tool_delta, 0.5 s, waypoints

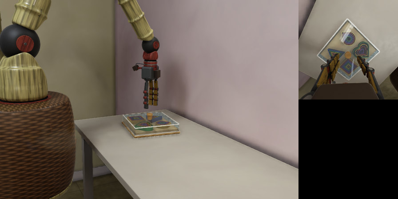R 8 318 1325, 0 100 0, -43 0 -90, 64. Base. Camera 446, 0 22 98, 100 -2 0

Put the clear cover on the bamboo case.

R501499430500500499536 B500500500
